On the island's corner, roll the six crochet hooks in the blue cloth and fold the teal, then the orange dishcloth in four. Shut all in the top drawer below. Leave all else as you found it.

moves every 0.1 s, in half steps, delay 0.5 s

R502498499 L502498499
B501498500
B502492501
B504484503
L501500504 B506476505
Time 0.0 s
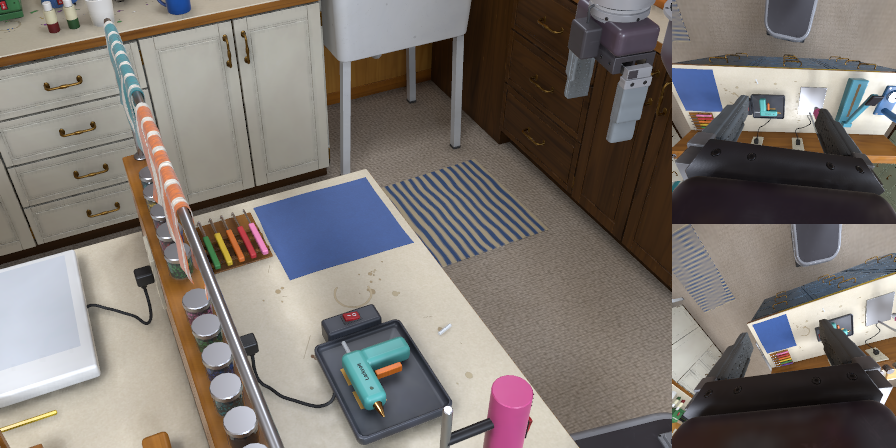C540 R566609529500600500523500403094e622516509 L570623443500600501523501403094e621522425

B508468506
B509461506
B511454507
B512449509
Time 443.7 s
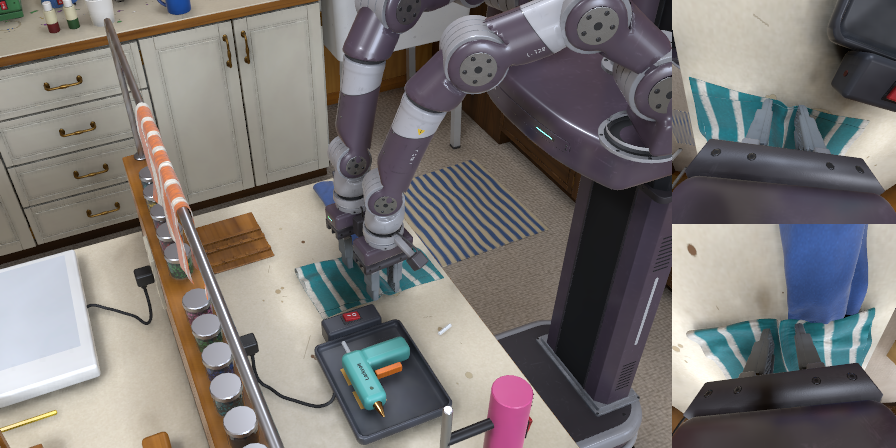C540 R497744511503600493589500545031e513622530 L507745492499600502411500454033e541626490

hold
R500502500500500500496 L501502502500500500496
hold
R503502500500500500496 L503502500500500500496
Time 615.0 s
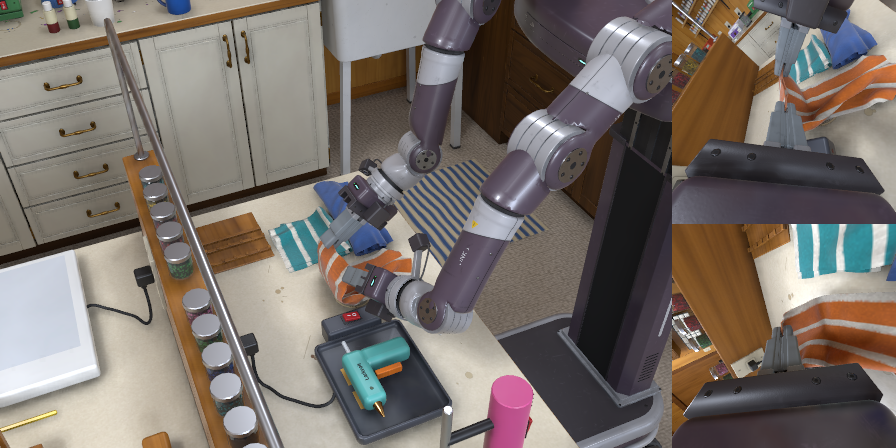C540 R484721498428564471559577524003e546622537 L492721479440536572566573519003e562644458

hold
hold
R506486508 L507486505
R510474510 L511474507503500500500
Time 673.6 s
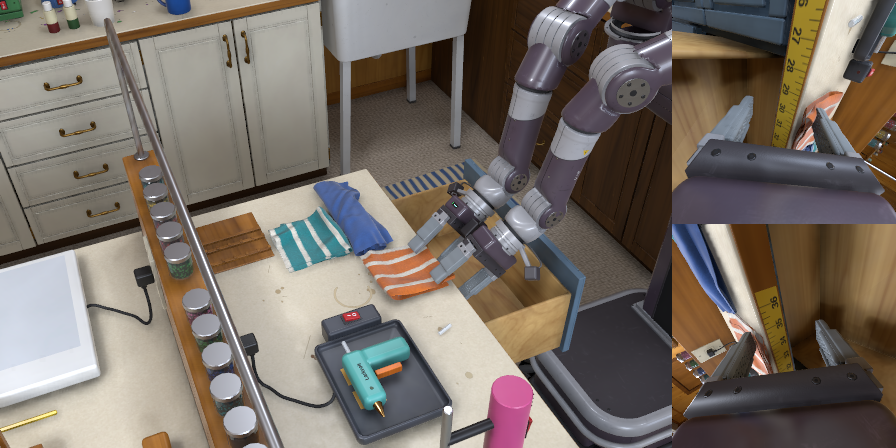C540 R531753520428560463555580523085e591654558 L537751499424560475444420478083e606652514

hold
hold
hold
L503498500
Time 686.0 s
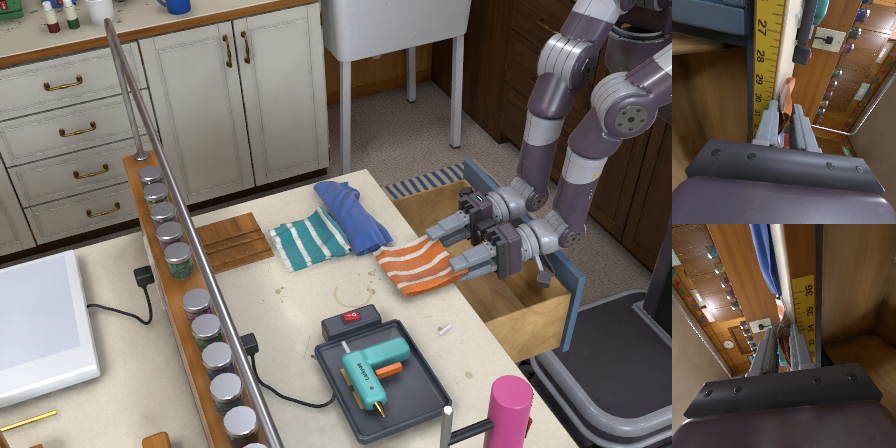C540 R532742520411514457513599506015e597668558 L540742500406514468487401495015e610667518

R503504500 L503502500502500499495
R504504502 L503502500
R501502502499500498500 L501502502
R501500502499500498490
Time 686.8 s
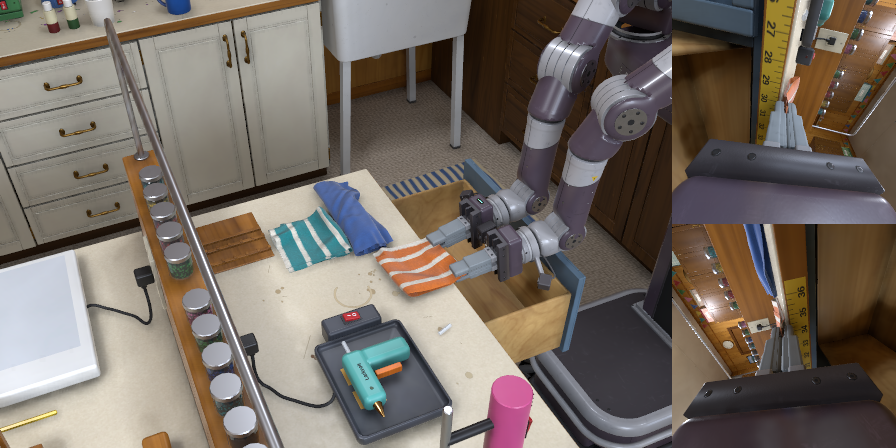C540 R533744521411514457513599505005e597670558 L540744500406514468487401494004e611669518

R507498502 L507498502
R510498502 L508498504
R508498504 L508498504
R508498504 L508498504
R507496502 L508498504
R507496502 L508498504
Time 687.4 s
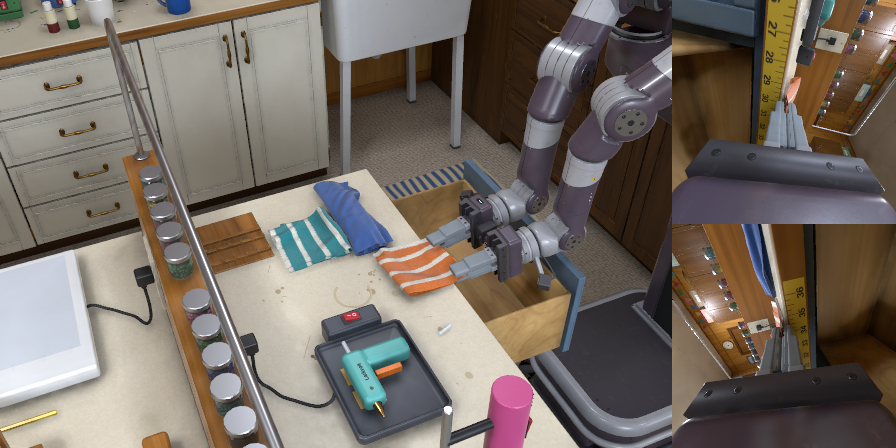C540 R533744521411514457513599505004e597669558 L540744501406514468487401494004e611669519

R508498504 L508498504
hold
hold
hold
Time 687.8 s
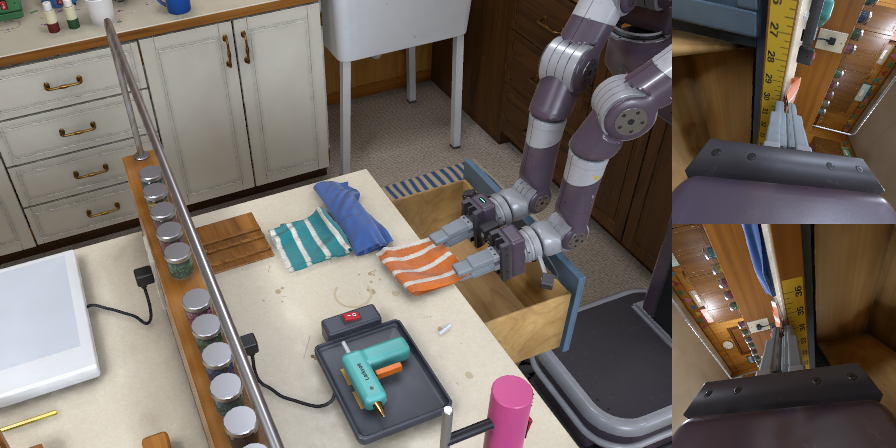C540 R535744521411515457514599505004e598669558 L542744501406514468487401494004e611669519

L501498502500500500510
hold
L503498500498500501500
L502498499498500501506
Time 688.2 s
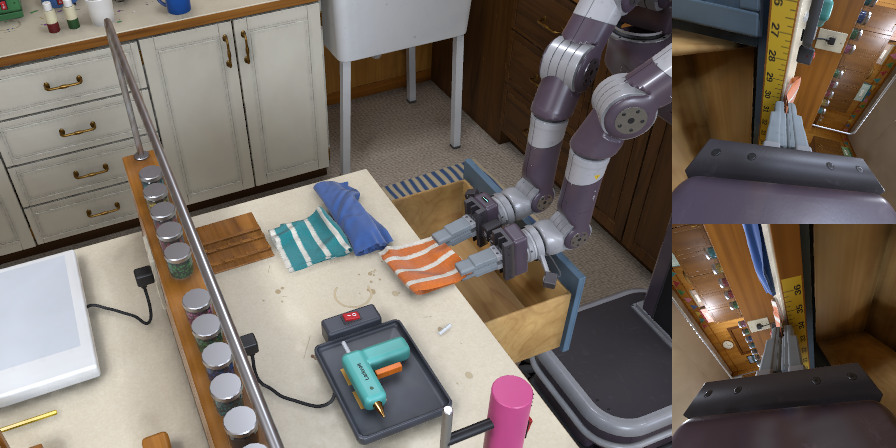C540 R535744522411514457513599505004e598669558 L543744502406514468487401494004e611668519

hold
hold
L500498500
L497498500
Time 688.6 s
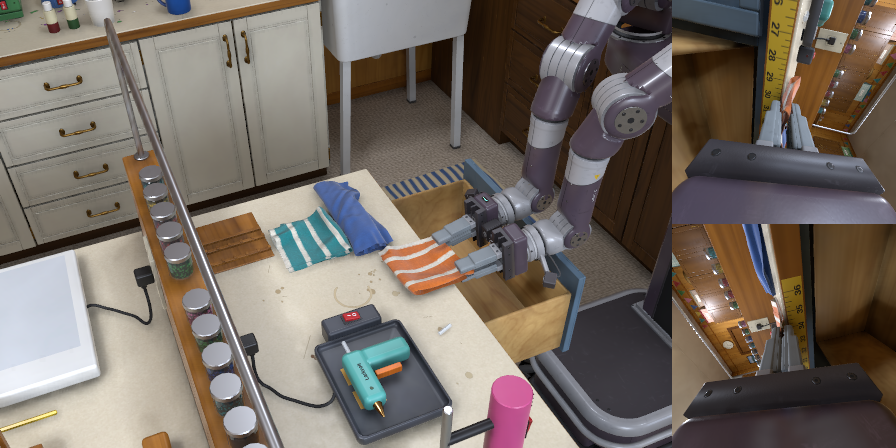C540 R535744522411514457513599505004e598669558 L543744502406514468487401495014e611669520

L496498498
L496496498
L496496498
L496498498
L496498498
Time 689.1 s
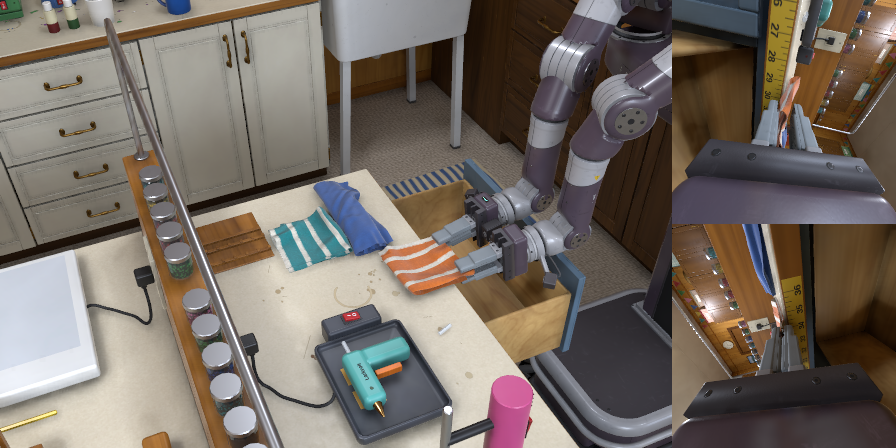C540 R535744522411514457513599505004e598669558 L542744501406514468487401495020e611669519

L496498498
hold
L500498500
L500498500500498500492
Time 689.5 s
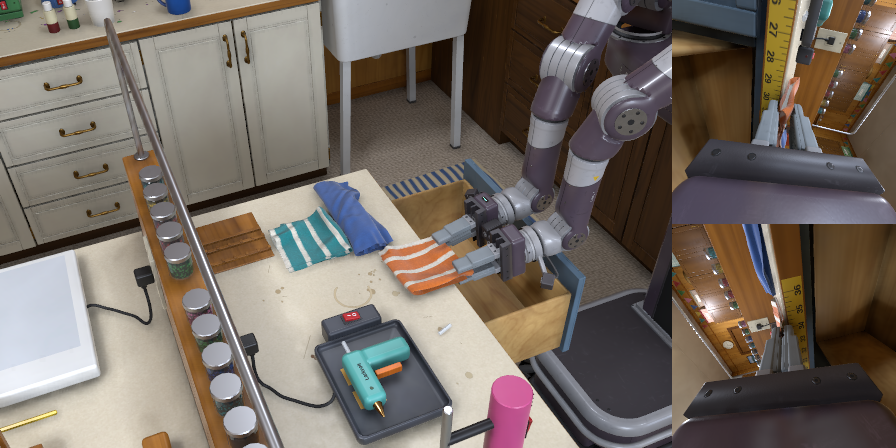C540 R535744522411514457513599505004e598669558 L541744501406514468487401495020e611669519

hold
hold
hold
L503498500500500500496
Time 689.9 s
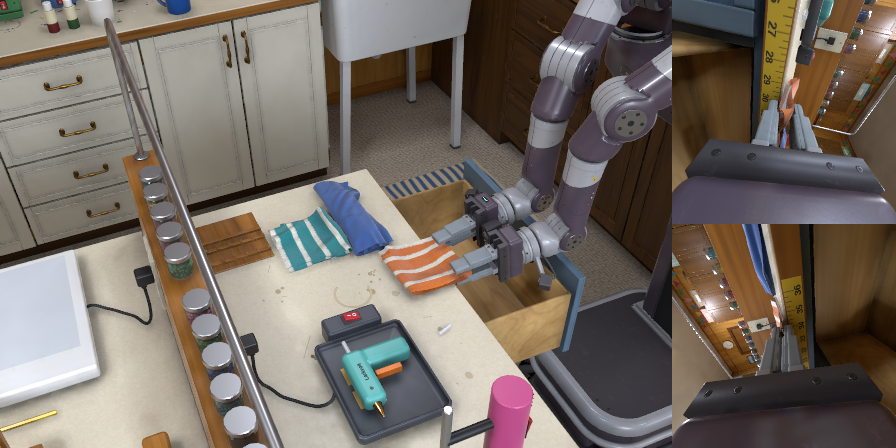C540 R535744522411514457513599505004e598669558 L540744500406514468487401495020e611669519

hold
hold
hold
hold
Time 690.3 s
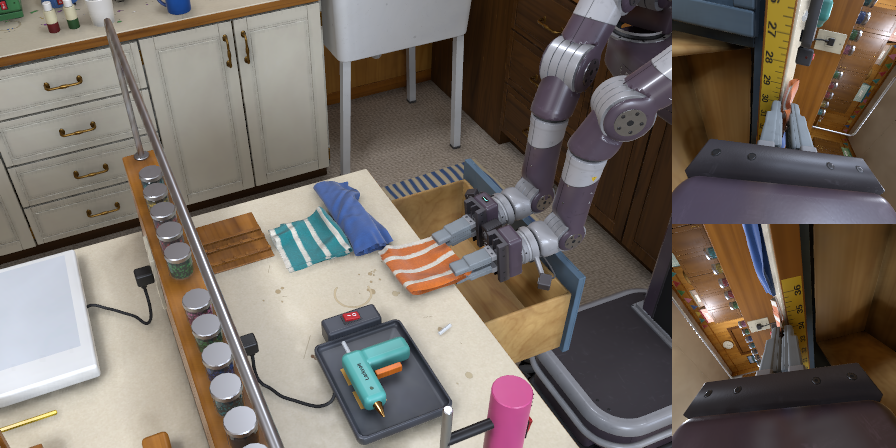C540 R535744522411514457513599505004e598669558 L540744500407514467487401495012e611669519

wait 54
R501496502500498500510
R500496500500498500509
hold
R502498499500500503506
R503498500
hold
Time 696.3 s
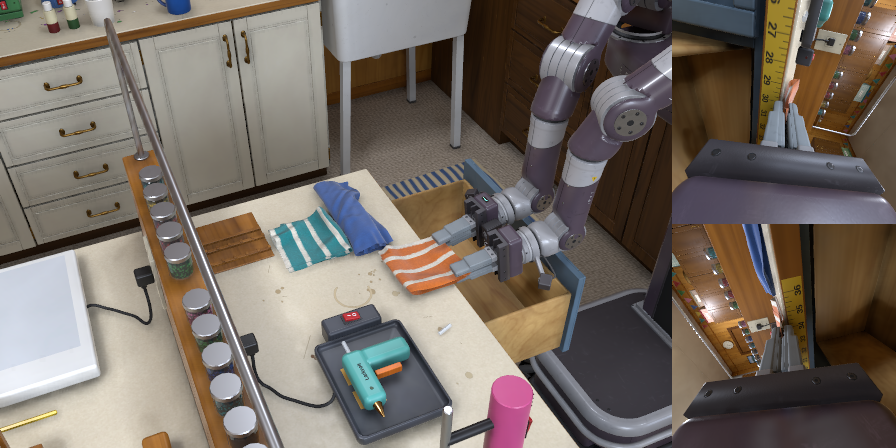C540 R535744522411514456513599505004e598669558 L540744500407514467487401495007e611669519

R500498500
R496498498
R494498499
R496498498
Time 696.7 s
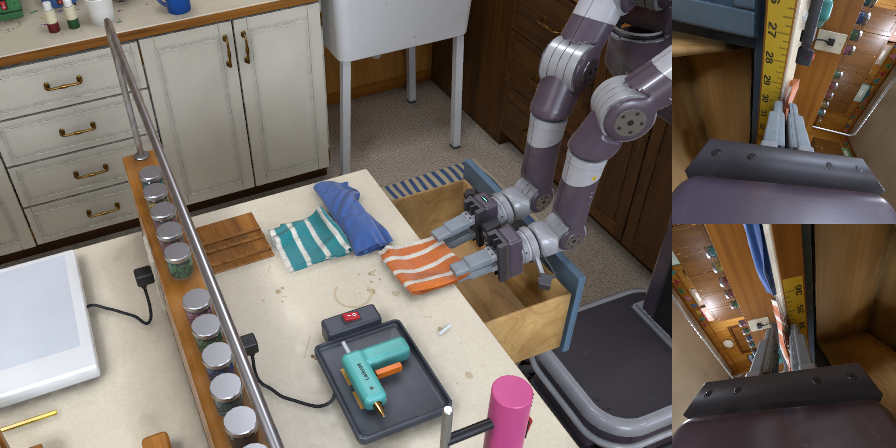C540 R535744522411513456512599505020e598669558 L540744500407514467487401495007e611669519

R496498498
R496496498
R496496498
R496498498
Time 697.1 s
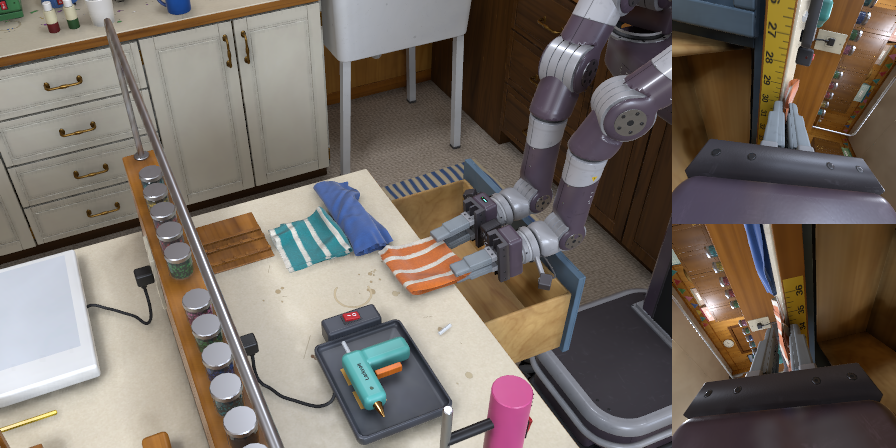C540 R534744521411513456512599505020e597669558 L540744500407514467487401495007e611669519

hold
hold
R501498502500500500493
hold
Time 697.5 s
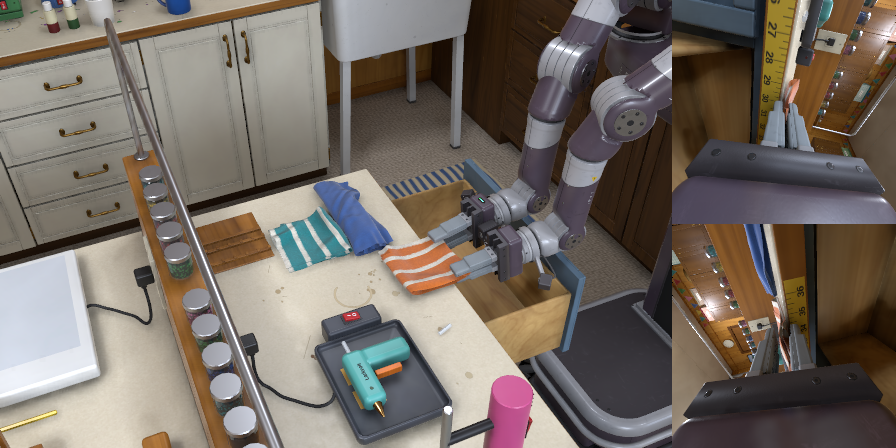C540 R533744521411513456512599505020e597670558 L540744500407514467487401495007e611669519

hold
hold
R503498500500500500495
hold
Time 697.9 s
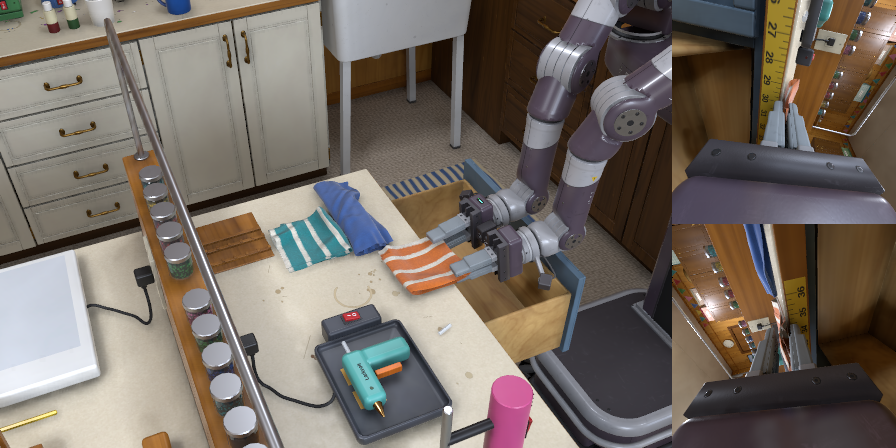C540 R533744521411513456512599505013e597670559 L540744500407514467487401495007e611669519

R502498499500500500495
R500498500
hold
hold
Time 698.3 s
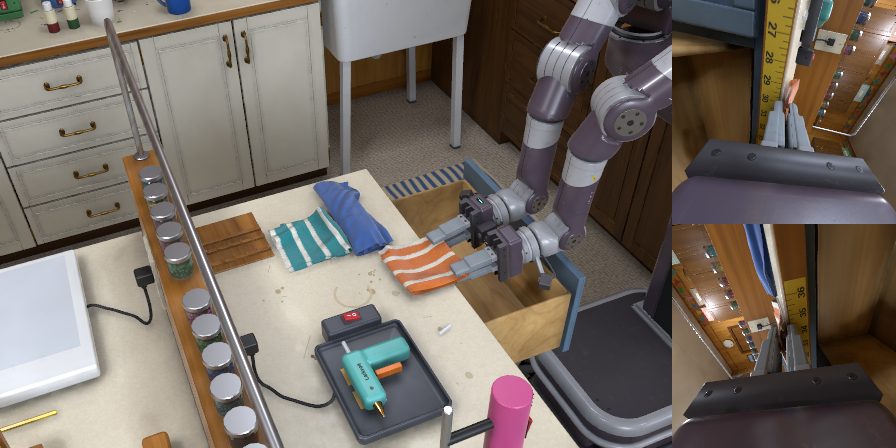C540 R533744521411514456512599505007e597670559 L540744500407514467487401495007e611669519

hold
hold
hold
hold
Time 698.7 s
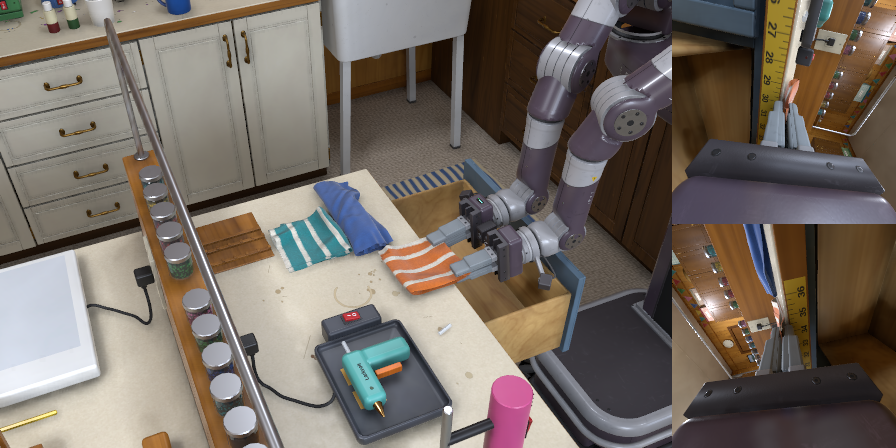C540 R533744521411514456513599505005e597670559 L540744500407514467487401495007e611669519

hold
R503498500500502500500 L501500502500502500500
hold
hold
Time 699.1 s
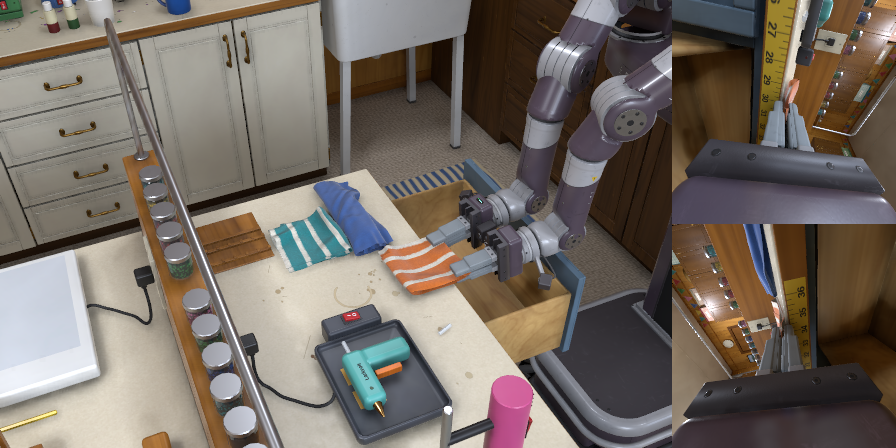C540 R533744521411514456513599505004e597670559 L540744500407514467487401495007e611669519

hold
L503498500
R504494502500500497500 L503494500500500497500
R504490502501500494500 L504488502502500496500
R504486502502500493500 L504484502502500496500
R501486502503500495500 L503486500502500493500
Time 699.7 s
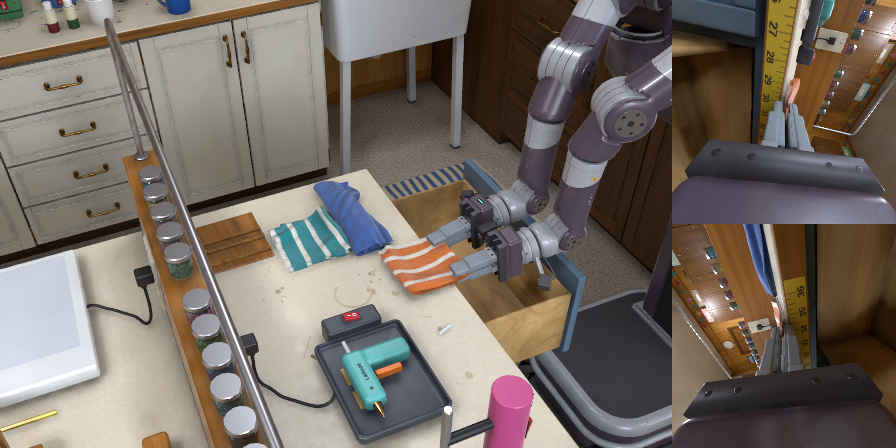C540 R533744520411514457513599505004e597670558 L540744500406514468487401495007e611669519

R501486502503500495500 L503486500502500493500
R503488500502500493500 L503486500502500493500
R503486500501500494500 L503486500502500496500
R504486502502500496500 L503486500502500496500
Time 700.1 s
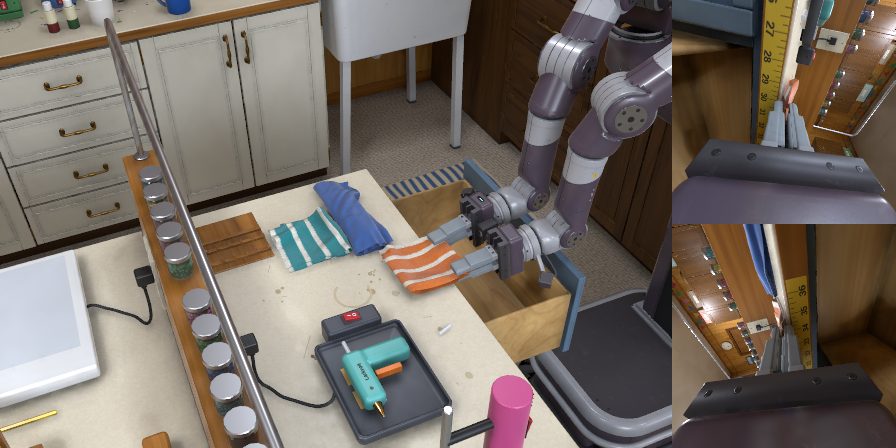C540 R533742521412517457516599506004e597666558 L541742501407517468485401494007e610666519

R504486502503500495500 L503486503503500495500
R503486500502500493500 L504486502502500493500
R503486500502500493500 L504486502501500494500
R503488500 L503488500502500496500
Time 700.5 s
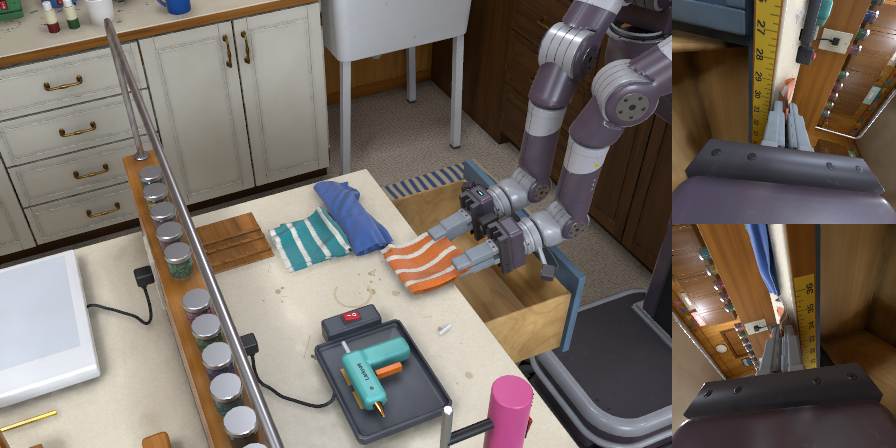C540 R533740521412522457520598508004e596661557 L541740501408522469480402492007e610660518

R503490500500502497500 L503492500
hold
R501498502502500499500
hold
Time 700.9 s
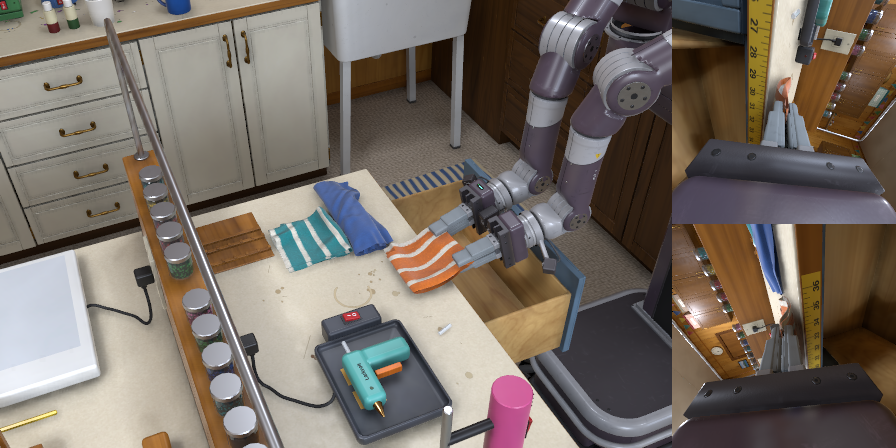C540 R534737521413526457525596510004e596655557 L541737501409526469476403491007e609655518

hold
hold
R504490502501500494500 L504490502502500493500
R508484504504500489500 L508482504504500486500
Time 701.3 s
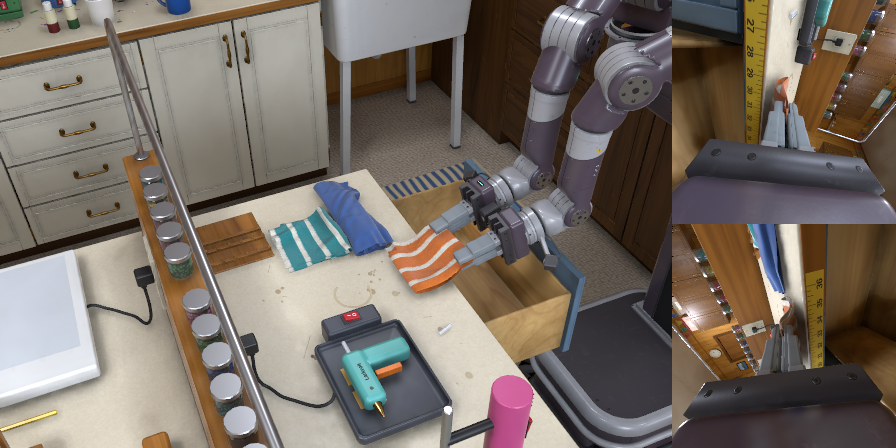C540 R534736521414528458526596510004e596654557 L542736501409527469475404490007e609654518

R511480504504500486500 L511478507506500485500
R512480506504500486500 L512480508504500486500
R511482507506500485500 L511482507504498486500
R511486507507500487500 L511484507507498487500
R512486508507500487500 L512486508507500487500
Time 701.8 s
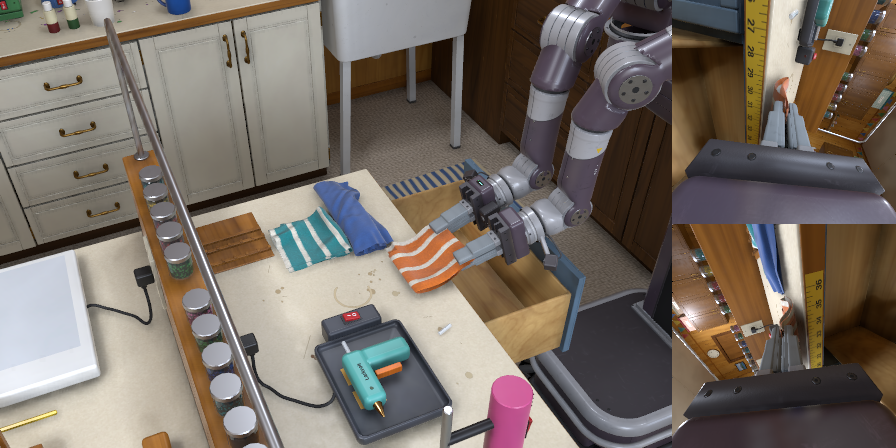C540 R534735521414530458528595511004e596650557 L542735501410530470472405489007e609649518

R513488507504500486500 L512488508504500486500
R513490507504500486500 L513490510504500486500
R513492510506500485500 L513492510506500485500
R514492512506500485500 L516494510506500485500
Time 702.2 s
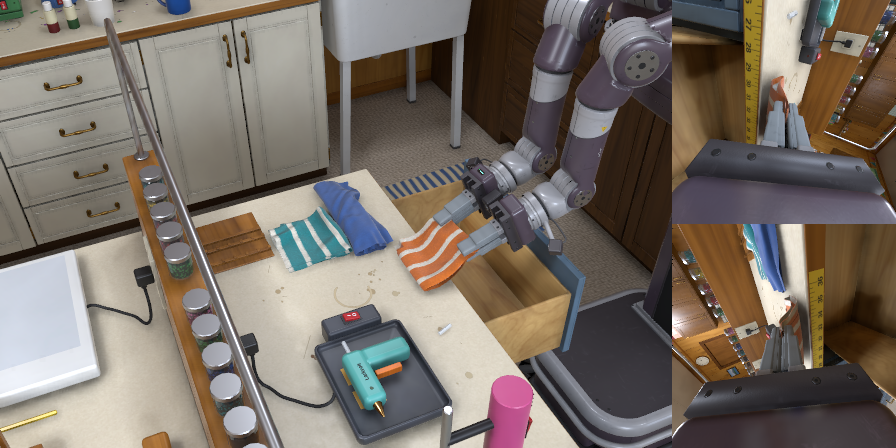C540 R537732523418541460538591515004e596641558 L544732502414541470462409485007e610640519

R517494512506500485500 L517494512504500486500
R518496513506500485500 L517494512504500486500
R518498513504500486500 L518496513507500487500
R518498513504500486500 L518496513507500487500
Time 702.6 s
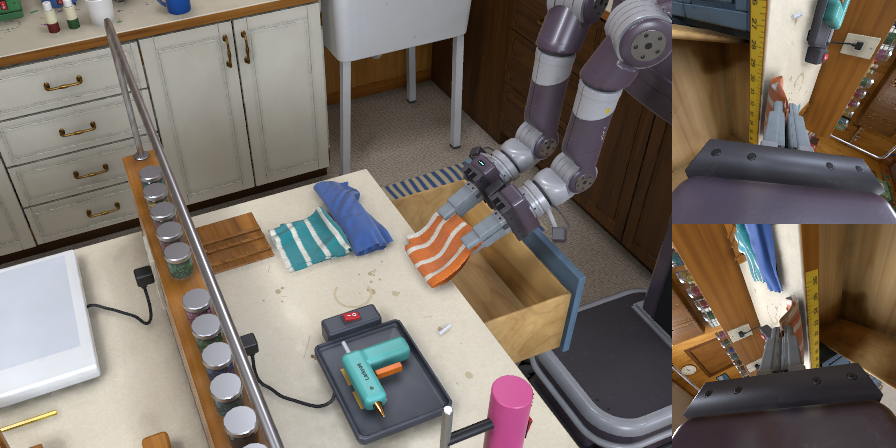C540 R539730524423550461547586519004e597633559 L547729504418551473453414481007e611633520

R520498515506500485500 L520498515504500486500
R517496515507500487500 L520498515504500486500
R517498515507500487500 L517498515506500485500
R516498513506500485500 L514498514506500485500
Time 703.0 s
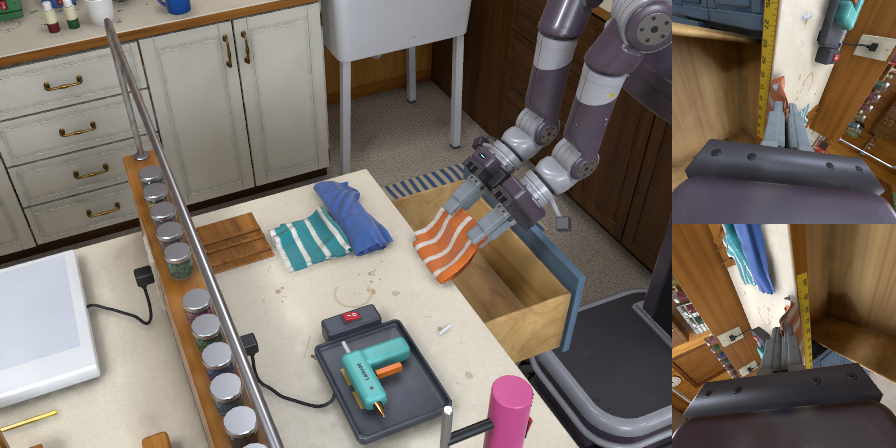C540 R543729527429560464556580522004e597627561 L550729507424560475444420478007e613627520

R513500513504500486500 L513500513504500486500
R510504512504500489500 L512506511504500489500
R509512511504500489500 L508510509505500491500
R508520509504500489500 L508520509504500492500
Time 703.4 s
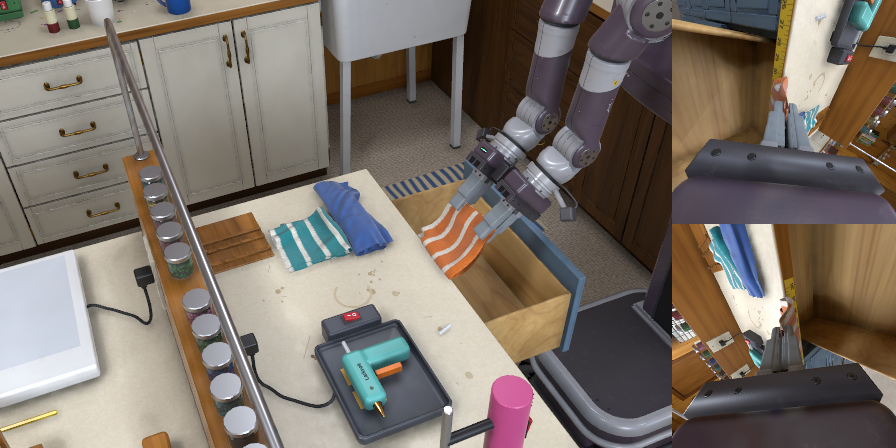C540 R546729530434567466563574525004e598624562 L553729510430568477437426475007e613623521

R508530509504500492500 L508528509504500492500
R506538511504500492500 L505536509504500492500
R505542509504500492500 L506542508502500490500
R505546509502500490500 L505546509504500492500
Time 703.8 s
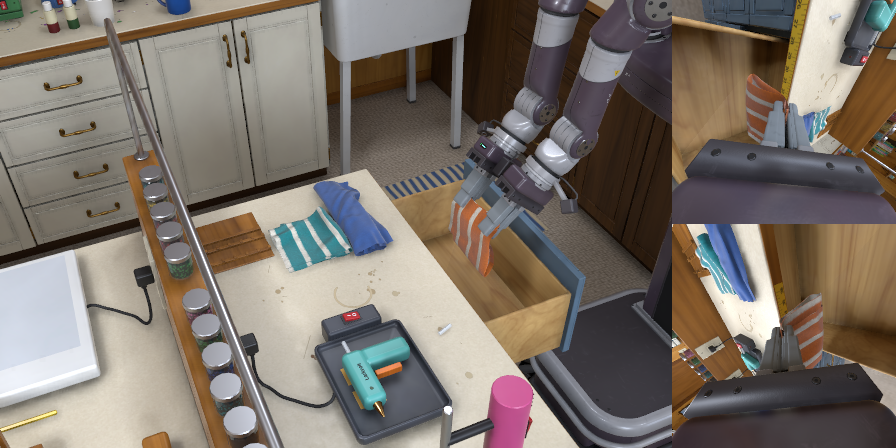C540 R549730533442575469570566528004e597620564 L556730513438576480430435472007e614620522

R503544507504500492500 L505546509504500492500
R502528506 L504528505
R503508503500500497500
L503498500
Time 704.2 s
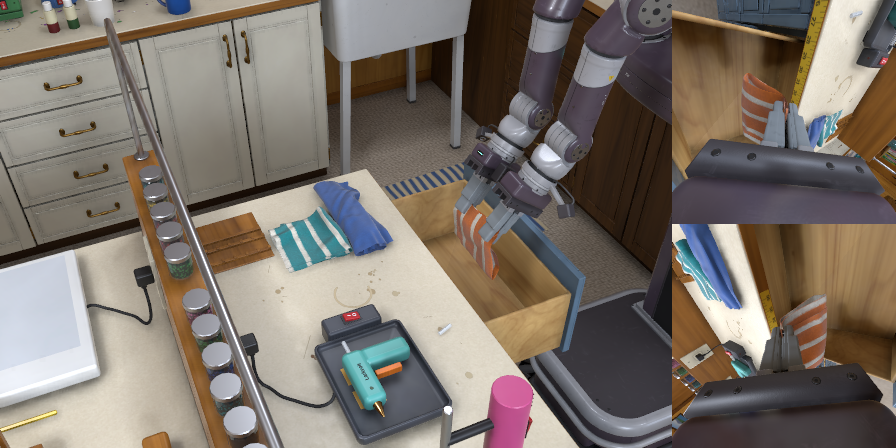C540 R550737535447580471574560530004e595626564 L557737515443580482426440470007e611626523

hold
hold
hold
R504498499 L503498500
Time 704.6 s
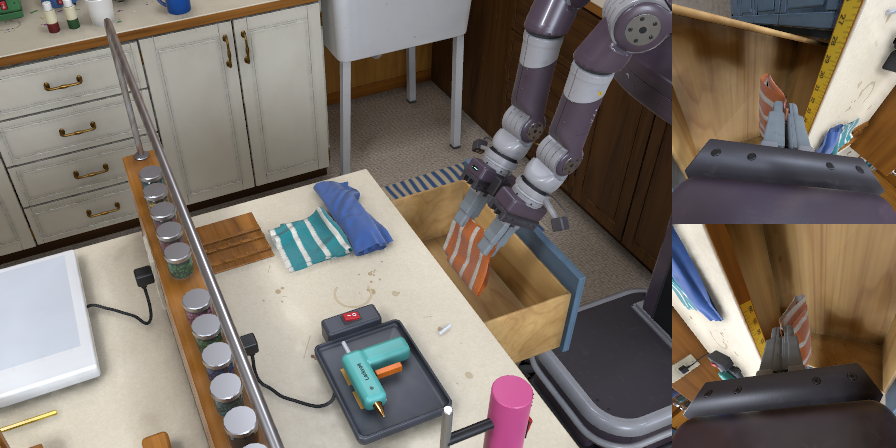C540 R550745536450582473577556531004e593630563 L557744516447583484423444469007e610631523

R507498499 L506498501 B502499500
R509498498 L507498499 B503498500
R509500498 L509498498 B504498500
R512500498 L512498498 B505497500
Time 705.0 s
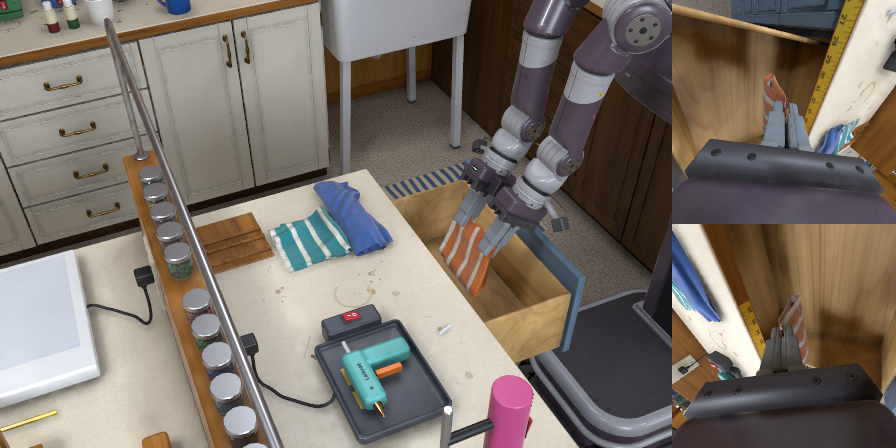C540 R550745536451583472577556531004e592630564 L557744516447583484423444469007e610631523

R516498497 L516498497 B506496500
R517498499 L519498498 B507496500
R520498499 L520498499 B508496500
R523498497 L522498498 B509495500
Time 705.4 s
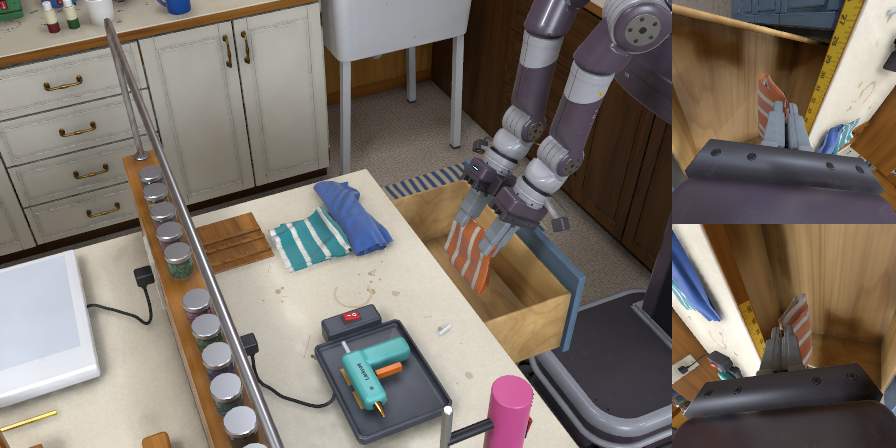C540 R550745536451583472577556531004e592630563 L557744516446583484423444469007e609631523

R525498496 L523498497 B510494500
R526498497 L526500497 B511494500
R527498496 L527498496 B511494500
R527500496 L529498495 B512493500
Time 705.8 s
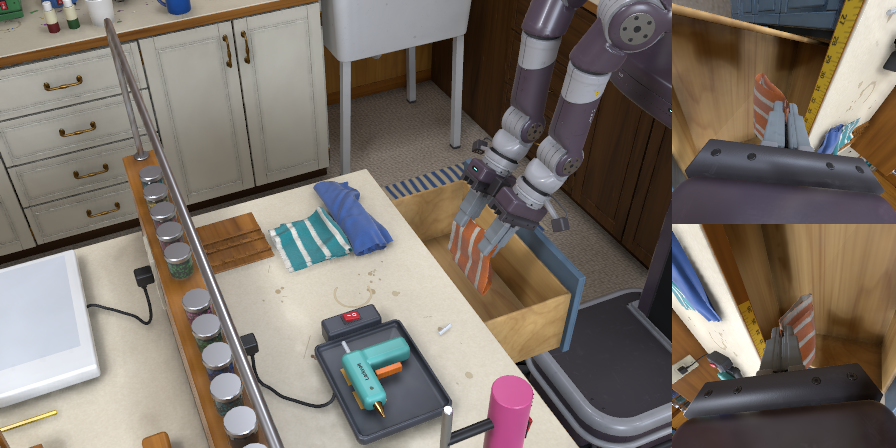C540 R550745536451583472577556531004e591630563 L558744516446583484423444469007e607630523

R532498495 L532498495 B513492500
R532498495 L530498496 B513492501
R532500495 L533500497 B513492501
R532500495 L535498495 B514492500
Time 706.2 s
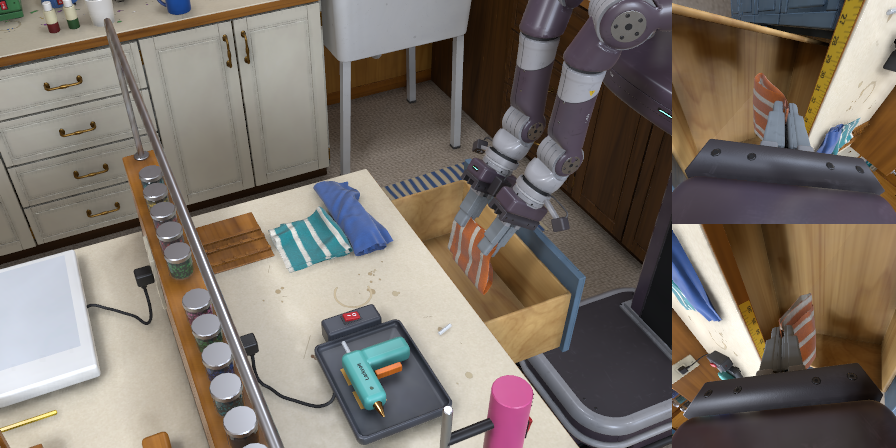C540 R550745536451583472577556531004e588629561 L557744516446583484423444469007e602629524

R535498495 L533498497 B515492500
R535498495 L533500497502500499500 B515492500
R536498494 L535500495 B515492500
R535498495 L535498495 B515492500
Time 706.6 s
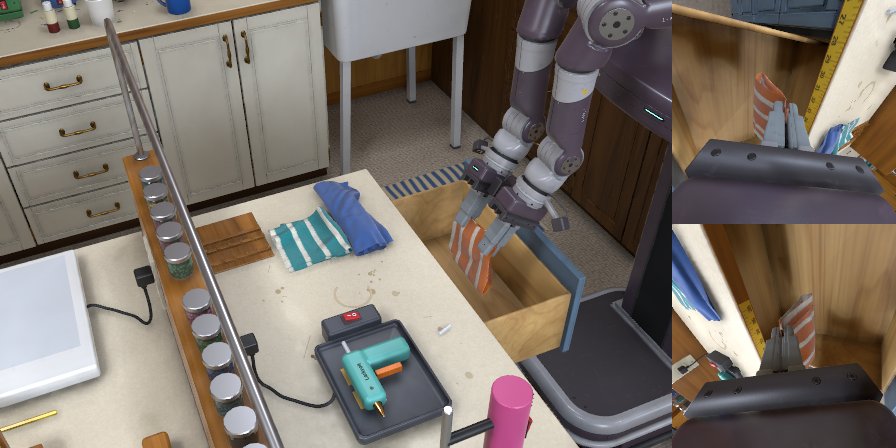C540 R550745536451583472577556531004e585629559 L558744516446583483423444469007e597628524

R535498495 L535498495 B515491500
R535500495 L535498495 B514491500
R535500495 L533498497 B514492500
R535498495 L533498497 B514492500
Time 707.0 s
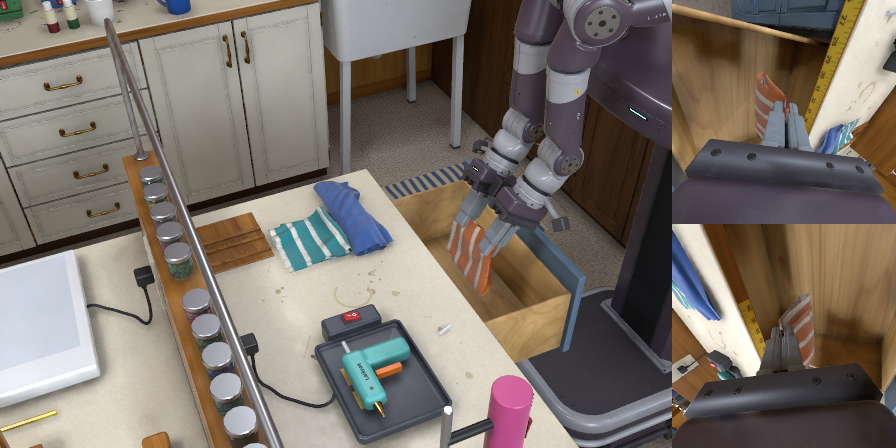C540 R550745535451583473577556531004e583628557 L558744515447583484423445469007e591628524

R532498495 L535500495 B514492500
R529500495 L532500495 B513492500
R530500496 L529498497 B513493500
R529498497 L529498497 B512493501
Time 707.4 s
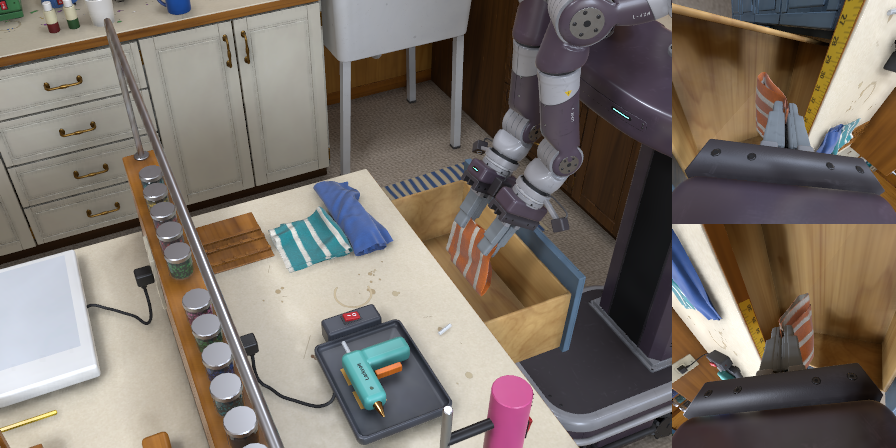C540 R550745536451583472577556531004e581628555 L558744515447583484423445469007e586627525

R527498496 L526498497 B512493501
R526498494 L526498497 B511494500
R523498497 L523498497 B510495500
R522498498 L522498498 B509495500
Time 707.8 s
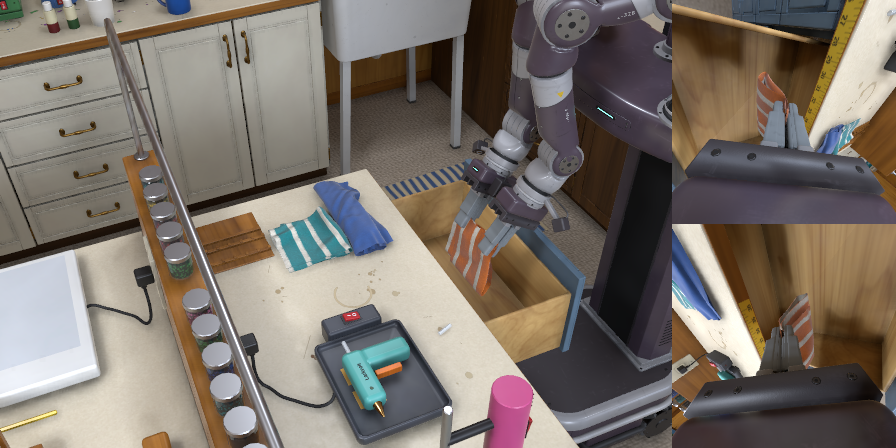C540 R550745535451583473577556531004e580628554 L558745515447583484423445469007e580628525

R519500498 L520498499 B508495500
R517500499 L517498499 B507496500
R514498499 L514498499 B506497500
R512498498 L512500498 B505497500
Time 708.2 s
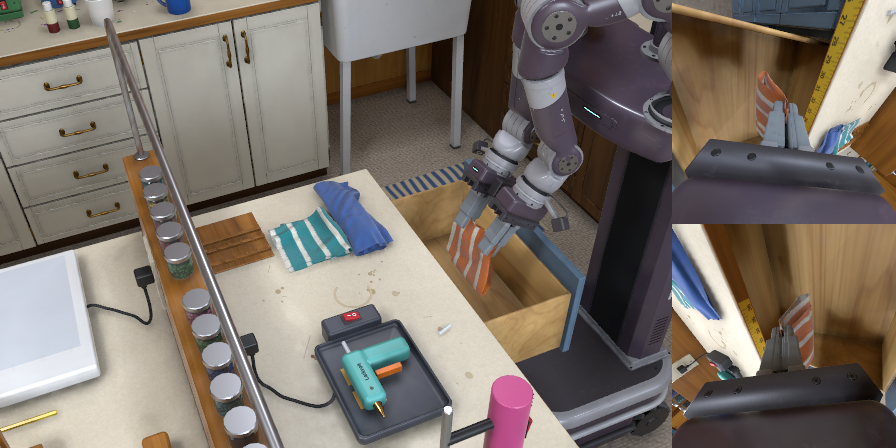C540 R550745535451583472577556531004e579628552 L557744515447583484423445469007e576629525

R510498500 L510500500 B503498500
R508498501 L508498501 B502498500
R506498501 B502499500
hold
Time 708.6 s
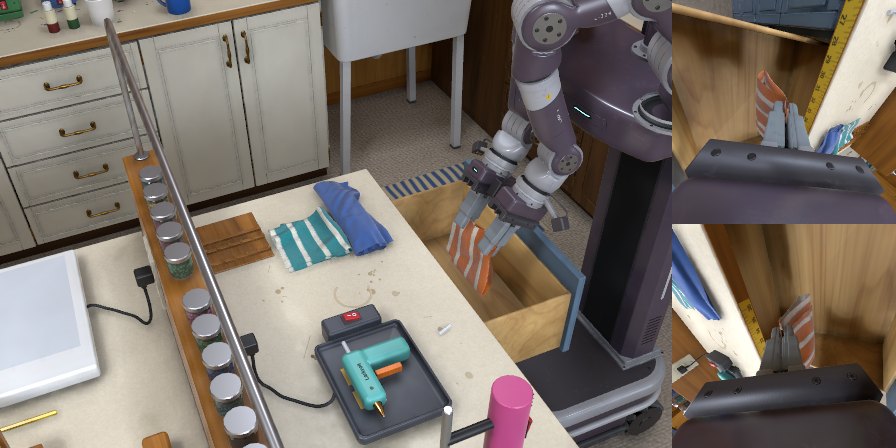C540 R550745535451583472577556531004e579628552 L557744515447583484423445469007e572629525

hold
hold
hold
hold
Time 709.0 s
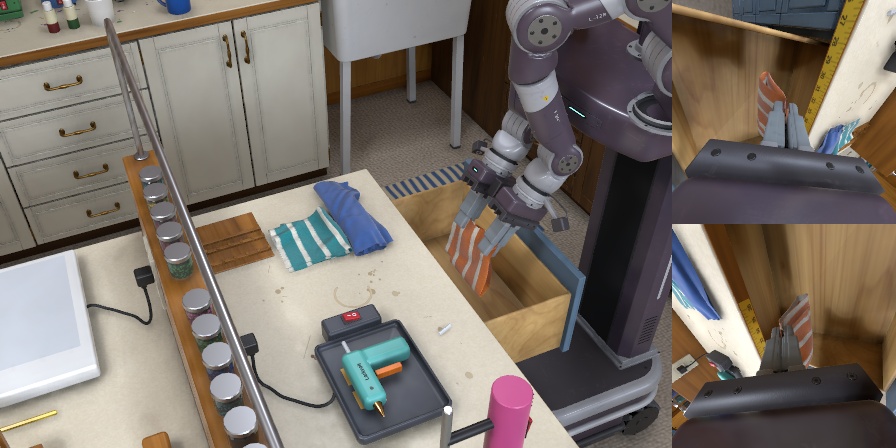C540 R550745535451583472577556531004e579628552 L558744515447583484423445469007e571630525

hold
hold
R496520501499498498500 L496520501
R490542503497498497500 L490540500497498500500
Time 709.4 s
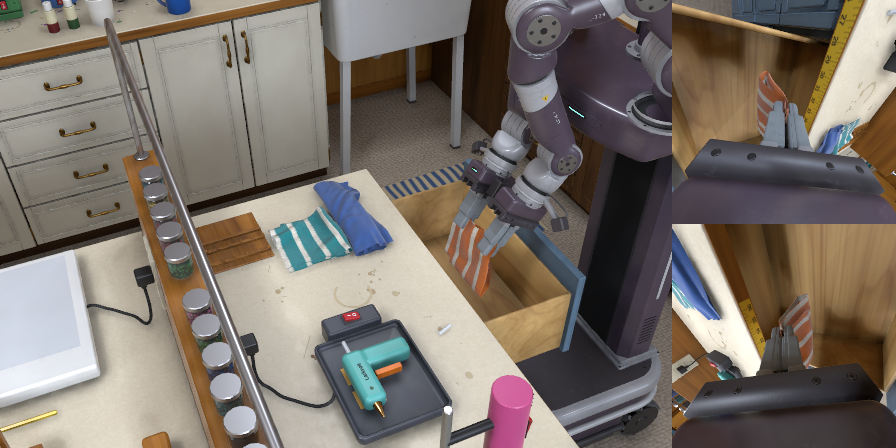C540 R550745535451583472577556531004e578628552 L557744515447583484423445469007e571630525

R487552503497498497500 L487550500496496498500
R487550503496498498500 L487550500497498497500
R490546503496498498500 L488548502497498497500
R504498502500500500500 L503498500500500500500
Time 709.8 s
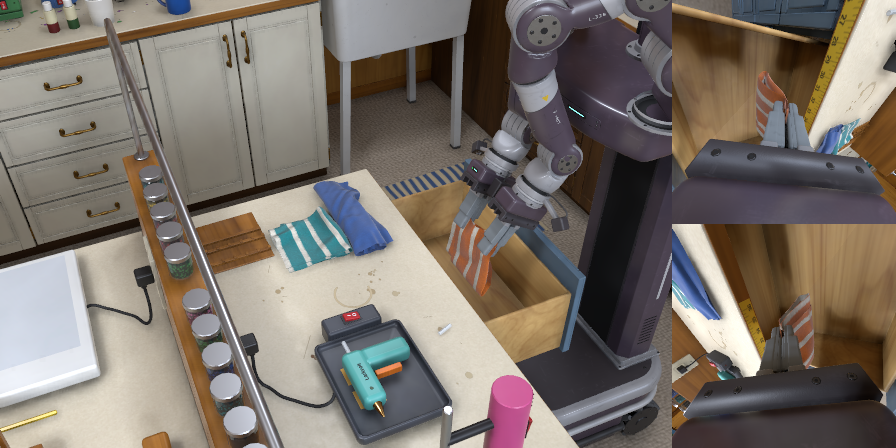C540 R550745535451583472577556531004e577630551 L557745515447583484423445469007e571632525

hold
hold
hold
hold
